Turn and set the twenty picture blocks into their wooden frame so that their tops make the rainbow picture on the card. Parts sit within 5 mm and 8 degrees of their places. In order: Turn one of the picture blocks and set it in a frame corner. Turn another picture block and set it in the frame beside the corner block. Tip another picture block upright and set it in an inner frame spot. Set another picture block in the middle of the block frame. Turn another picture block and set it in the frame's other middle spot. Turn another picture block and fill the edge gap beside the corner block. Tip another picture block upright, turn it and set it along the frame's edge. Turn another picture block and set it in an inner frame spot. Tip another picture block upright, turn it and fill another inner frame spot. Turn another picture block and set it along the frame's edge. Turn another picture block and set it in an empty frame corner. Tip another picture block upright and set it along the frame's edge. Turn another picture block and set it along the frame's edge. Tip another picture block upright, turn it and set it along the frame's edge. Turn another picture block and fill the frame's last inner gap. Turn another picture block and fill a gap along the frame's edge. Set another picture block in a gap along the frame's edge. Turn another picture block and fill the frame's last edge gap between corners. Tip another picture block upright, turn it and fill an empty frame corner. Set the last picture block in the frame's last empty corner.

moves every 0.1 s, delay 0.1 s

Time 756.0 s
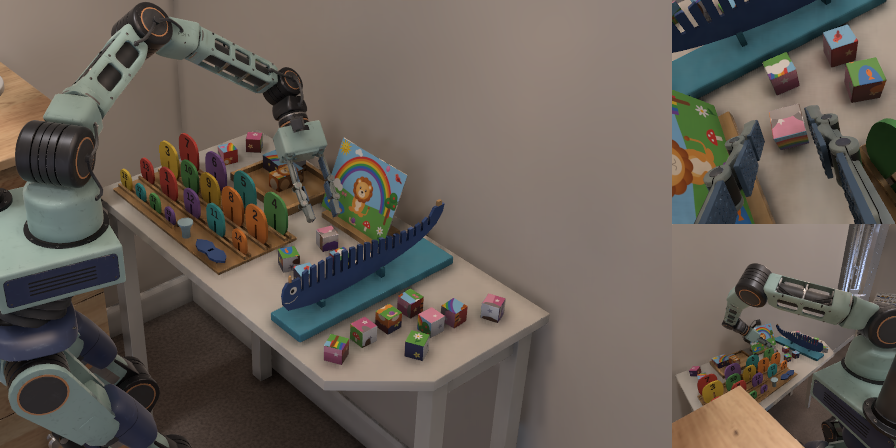C534 R495812730531564430408500460044e406721744

hold
R500503500
R500506500
R500511499
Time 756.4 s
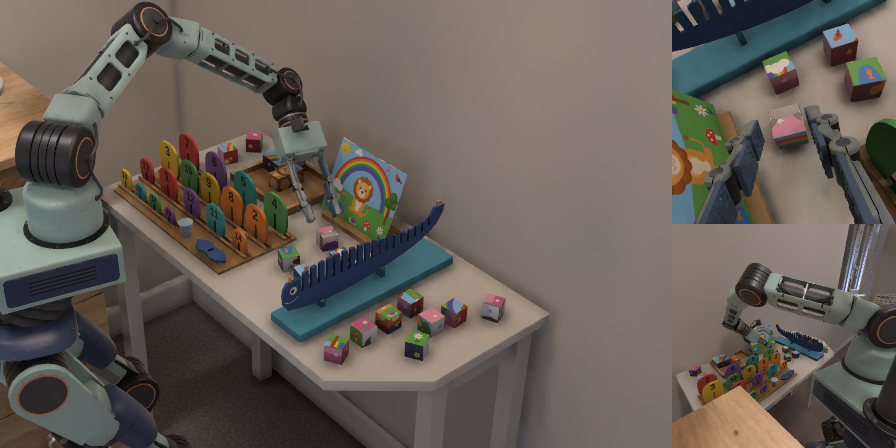C534 R494813730531564430409500459044e406721744

R500517499
R500519500
R500517501
R500512500
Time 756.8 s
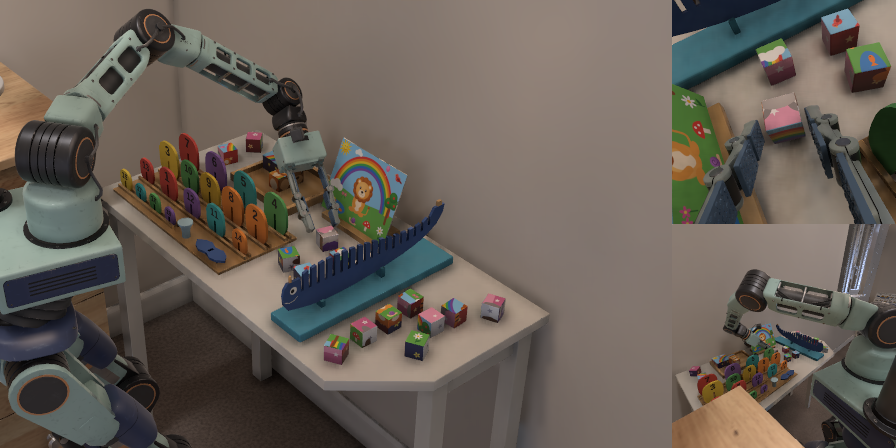C534 R494819730531564430409500459044e408726744

R500507499
R500503500
R500502500
hold
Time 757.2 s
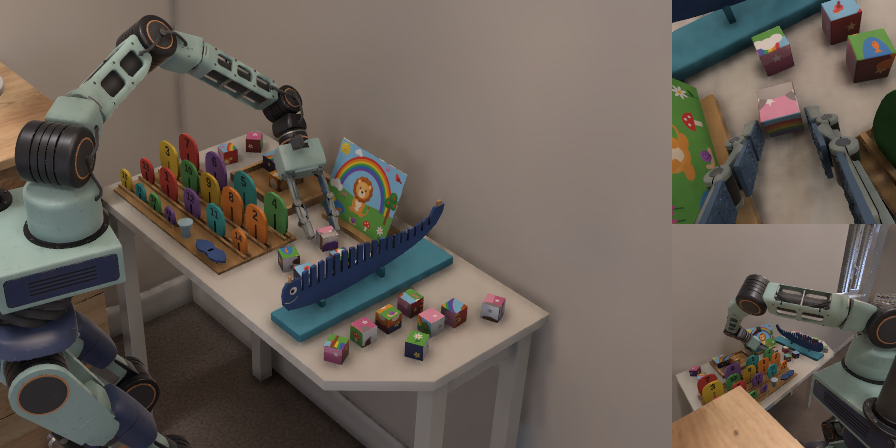C534 R494823730531564430409500459044e408728745

hold
R500499500500500500481
hold
hold
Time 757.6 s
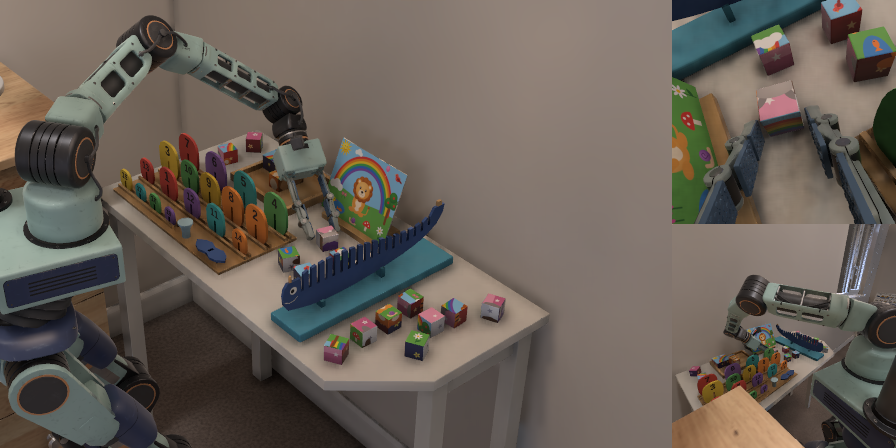C534 R494823730531565430409500459044e408728745

hold
hold
hold
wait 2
R500496500502499501500
